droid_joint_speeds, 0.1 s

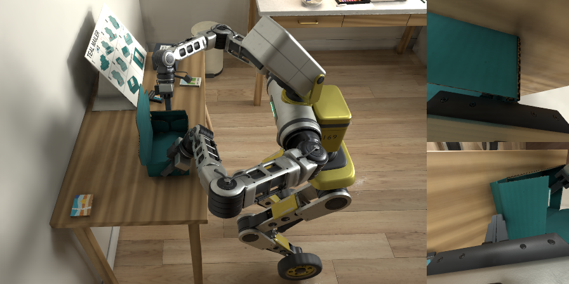R joints 95 50 -88 94 115 -75 42, 472 -145 67, -1 50 -87, -1 87 50, 0. L joints 104 34 -108 120 55 -74 95, 483 96 26, 63 -1 -78, 0 100 -1, 14. Torso joints 208. Base. Camera 357 860 985, -4 -68 -73, -100 6 0

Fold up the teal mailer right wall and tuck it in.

[0.10, 0.05, 0.08, -0.06, 0.08, -0.18, -0.03, 0.95, 0.00, 0.00, 0.00, 0.00, 0.00, 0.00, 0.00, 0.88, 0.000, 0.000, 0.000, 0.00]
